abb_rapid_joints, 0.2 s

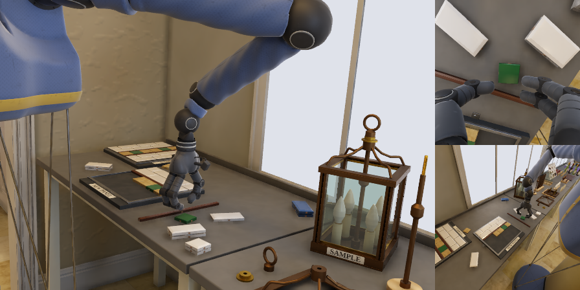R joints 77 68 -122 132 -57 -33 -31, 389 -371 46, 1 0 -100, -100 4 -1, 47, tips 0 -35 158, 15 34 161, -15 34 161. Torso joints 855. Base. Camera -726 -1179 553, 83 52 -22, 54 -84 6
MoveAbsJ [77.1,67.6,-122.2,132.4,-57.3,-32.8,-30.9], vmax, fine, tool0;
g_MoveTo 47.0;
Set_thumb [0.0,-35.1,158.2];
Set_index [15.2,34.3,160.6];
Set_middle [-15.2,34.4,160.6];
Set_torso [855.1];
Set_base [0.0,0.0,0.0];

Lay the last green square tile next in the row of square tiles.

MoveAbsJ [76.2,68.7,-122.4,131.3,-56.0,-32.6,-34.0], vmax, fine, tool0;
g_MoveTo 47.3;
Set_thumb [0.0,-34.5,158.2];
Set_index [15.2,34.6,160.5];
Set_middle [-15.2,34.6,160.5];
